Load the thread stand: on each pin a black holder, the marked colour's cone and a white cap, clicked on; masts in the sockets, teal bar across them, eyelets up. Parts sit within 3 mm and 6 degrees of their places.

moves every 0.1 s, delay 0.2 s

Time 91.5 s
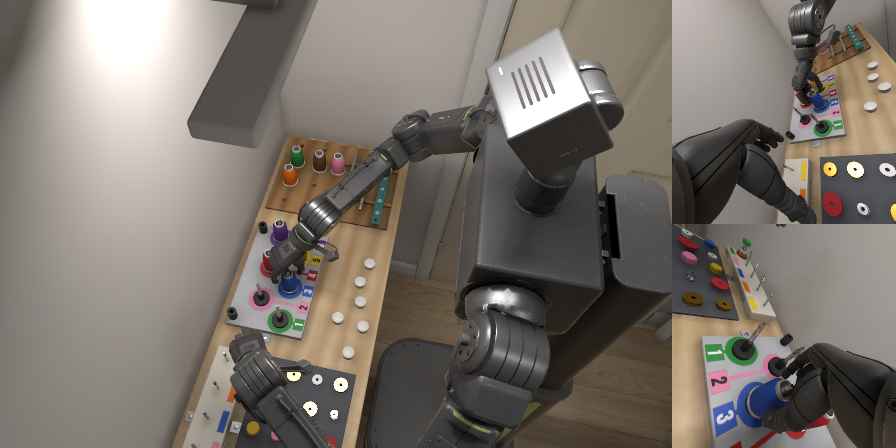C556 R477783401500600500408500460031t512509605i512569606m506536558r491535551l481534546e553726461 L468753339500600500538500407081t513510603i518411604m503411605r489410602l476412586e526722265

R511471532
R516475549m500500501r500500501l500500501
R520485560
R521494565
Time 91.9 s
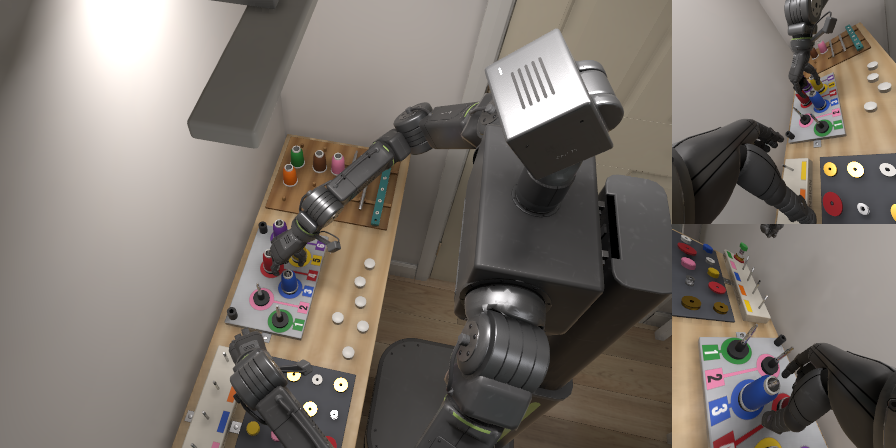C556 R478777406500600500408500460031t512509605i513569606m506536562r491534555l482533549e555723466 L468753339500600500538500407081t513510603i518411604m503411605r489410602l476412586e526722265

R522499567e532466534
R522501567e531465530
R522502567e530464526
R522502567
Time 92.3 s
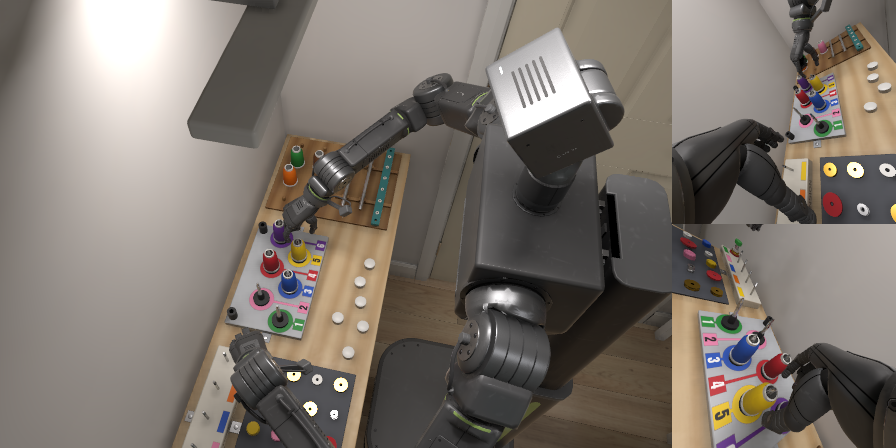C556 R485773427500600499408500460031t512509605i513569606m505537562r492534555l482533550e566713478 L469753339500600500538500407081t513510603i518411604m503411605r489410602l476412586e526722265

R521502568
R521502568501501500500
R521502567
R522502567
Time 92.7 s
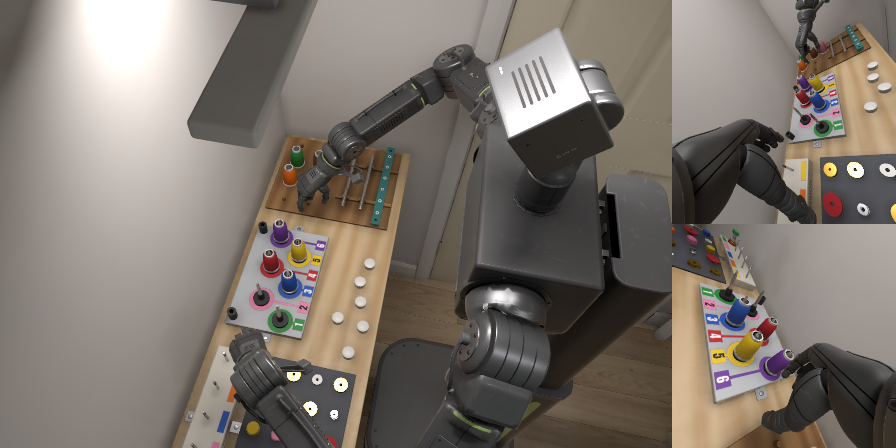C556 R492774450500600499409500460031t512509605i513569606m505537562r492534555l482533550e576701487 L468753339500600500538500407081t513510603i518411604m503411605r489410602l476412586e526722265

R522502567
R522502567
R521502566
R519504558
